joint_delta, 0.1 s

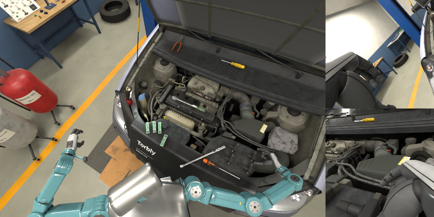R joints 127 123 -96 48 127 -84 -23, 198 -728 921, 45 58 -68, 79 -61 0, 58, tips 15 -3 125, 15 97 125, 6 44 74. L joints -24 90 69 133 65 -65 48, 500 360 1119, 50 0 -87, -87 0 -50, 46, tips 15 -16 124, 21 -77 125, 4 -77 125. Torso joints 205. Base. Camera 102 -139 2006, 48 -3 -88, -19 -98 -7

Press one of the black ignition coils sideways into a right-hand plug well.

R519506473508497513494499t500500501m501500501 L500500500500500500500499t500500500i499499500m500500500 B500500500
